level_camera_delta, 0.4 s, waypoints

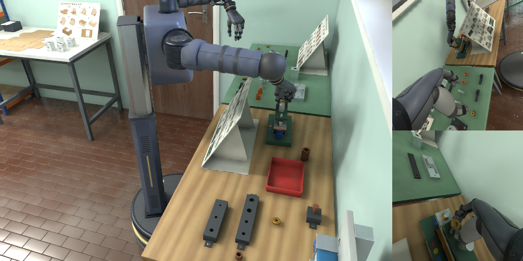R 374 739 1298, -1 100 0, 93 1 36, 20, tips 15 28 124, 24 63 126, 7 63 125, -9 40 59, -21 40 53. L 188 579 1769, 0 100 0, -45 0 89, 57, tips 15 -11 124, 24 -82 125, 6 -83 126, -10 -40 66, -21 -40 59. Base. Camera 1672, -2 56 83, 100 4 0

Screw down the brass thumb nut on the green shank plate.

R502500500499600499486t503516495i499492497m500493497r500501498l500501498 L500500501500500500501t500500500i500500500m500500500r500500500l500500500 B500500500
